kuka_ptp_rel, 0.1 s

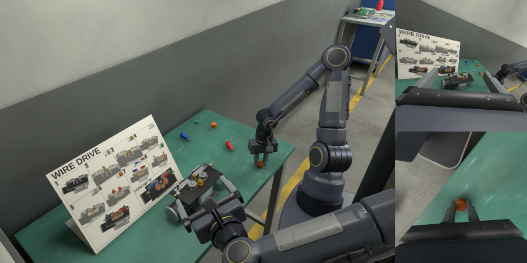R joints 55 15 51 134 133 -45 -87, 302 -262 842, 0 0 -100, 88 48 0, 25. L joints 28 -17 -6 121 64 72 84, 371 235 1144, 65 -73 -21, -68 -69 26, 110. Torso joints 449. Base. Camera 196 664 1664, 32 -75 -59, -93 -38 -2

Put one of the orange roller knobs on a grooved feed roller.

R: PTP_REL {A1 -0.01, A2 -0.36, A3 0.39, A4 -0.19, A5 0.70, A6 -0.35, A7 -0.32}
R: GRIP(0.0)
